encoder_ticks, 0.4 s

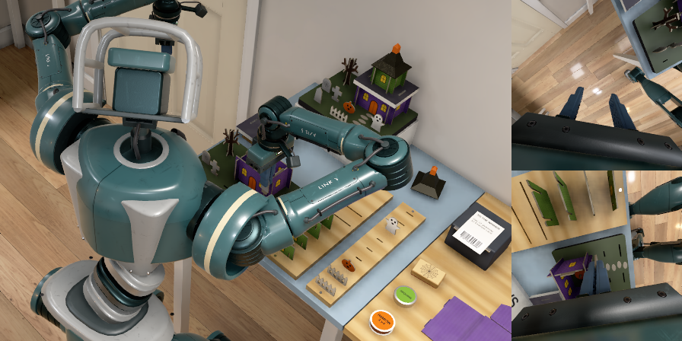R joints 113 32 -109 121 -76 75 2, 355 -92 105, 0 0 -100, -99 15 0, 2. L joints 96 57 -77 94 95 -108 -16, 470 314 198, 0 -1 -100, -82 -57 1, 48. Torso joints 328. Base. Camera -681 -666 1320, 61 36 -71, 58 -81 9
3330,2414,806,3422,1179,2902,2072,2,3139,2691,1177,3116,3131,819,1862,48,328,0,0,2048

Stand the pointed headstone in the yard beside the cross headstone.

3301,2196,837,3313,1193,2872,2180,0,3138,2692,1177,3116,3131,820,1861,48,328,0,0,2048
